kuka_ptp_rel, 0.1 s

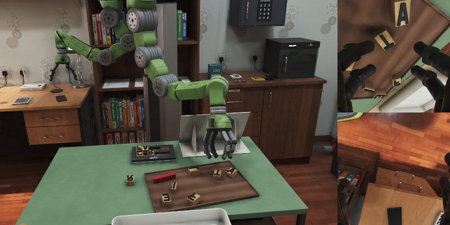R joints 39 -36 83 73 113 165 76, 360 -387 207, 10 8 -99, 99 -13 9, 126, tips 18 -74 147, 18 74 147, -18 74 147, -18 -74 147. L joints 99 12 22 72 163 104 -30, 59 744 93, 21 36 -91, -22 92 31, 49, tips 18 33 147, 18 -33 147, -18 -33 147, -18 33 146. Torso joints 752. Base. Camera 708 1471 619, -48 -81 -35, -85 52 -2

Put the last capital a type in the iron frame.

L: PTP_REL {A1 -0.22, A2 0.27, A3 -0.12, A4 -0.53, A5 -0.50, A6 -1.87, A7 -7.26}
L: GRIP(49.3)
